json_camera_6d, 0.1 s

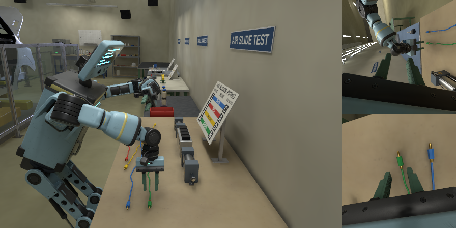R -82 296 938, 1 100 10, -100 1 -6, 35. L -132 -42 1191, -13 50 -86, 31 84 44, 35. Base. Camera 634, 3 -95 -30
{"right": {"position": [-0.082, 0.296, 0.938], "rotation": [0.058, 0.096, -0.994, -0.998, 0.014, -0.057], "gripper": 0.035}, "left": {"position": [-0.132, -0.042, 1.191], "rotation": [-0.941, 0.212, 0.265, 0.313, 0.842, 0.440], "gripper": 0.035}, "base": [0.000, 0.000, 0.000]}

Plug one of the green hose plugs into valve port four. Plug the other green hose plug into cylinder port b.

{"right": {"position": [-0.082, 0.295, 0.938], "rotation": [0.058, 0.096, -0.994, -0.998, 0.015, -0.057], "gripper": 0.035}, "left": {"position": [-0.151, 0.013, 1.240], "rotation": [-0.789, 0.278, 0.548, 0.571, 0.660, 0.487], "gripper": 0.035}, "base": [0.000, 0.000, 0.000]}
